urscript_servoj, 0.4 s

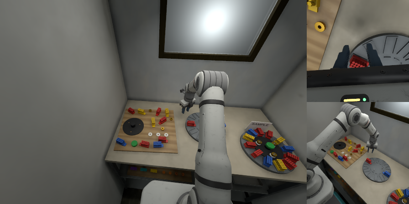R joints 3 52 81 0 47 -38, 693 -31 104, 0 -1 -100, 58 -82 0, 37. Torso joints 589. Base. Camera 7 159 807, 73 7 -67, 10 -99 0
servoj([0.0468, 0.9119, 1.4184, -0.0069, 0.8140, -0.6579])
rq_move(170)
set_torso([0.589])
set_base([0.000, 0.000, 0.0000])

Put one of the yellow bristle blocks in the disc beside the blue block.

servoj([-0.1139, 0.9949, 1.2658, 0.0047, 0.8785, -0.1459])
